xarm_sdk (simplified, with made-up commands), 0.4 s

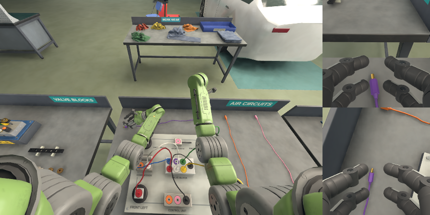R 604 -258 188, 14 -40 -91, -94 -33 0, 19, tips 19 -17 147, 18 18 147, -18 18 146, -18 -18 146. L 542 259 78, 1 87 -50, 100 -2 -1, 19, tips 18 18 147, 18 -17 146, -18 -18 147, -18 18 147. Base. Camera 110 2 783, 63 2 -78, 3 -100 0
right.set_servo_cartesian([603.7, -257.8, 187.9, -179.9, -24.9, -70.9])
right.set_gripper_position(127)
right.move_thumb(18.5, -17.3, 146.6)
right.move_index(18.4, 17.6, 146.8)
right.move_middle(-18.4, 17.7, 146.4)
right.move_ring(-18.4, -17.8, 146.4)
left.set_servo_cartesian([541.7, 259.3, 77.6, -179.1, -60.1, 88.3])
left.set_gripper_position(129)
left.move_thumb(18.4, 17.8, 146.9)
left.move_index(18.4, -17.3, 146.3)
left.move_middle(-18.4, -17.6, 146.7)
left.move_ring(-18.4, 17.6, 146.8)
base.move(0.0, 0.0, 0.0)

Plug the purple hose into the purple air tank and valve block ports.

right.set_servo_cartesian([603.6, -258.0, 187.9, -180.0, -24.9, -70.8])
right.move_thumb(18.5, -17.2, 146.6)
right.move_middle(-18.4, 17.9, 146.3)
right.move_ring(-18.4, -18.1, 146.4)
left.set_servo_cartesian([541.1, 260.4, 54.0, -179.9, -61.1, 89.9])
left.set_gripper_position(125)
left.move_thumb(18.4, 17.7, 146.1)
left.move_index(18.4, -17.3, 146.5)
left.move_middle(-18.4, -17.7, 146.9)
left.move_ring(-18.4, 17.4, 146.7)
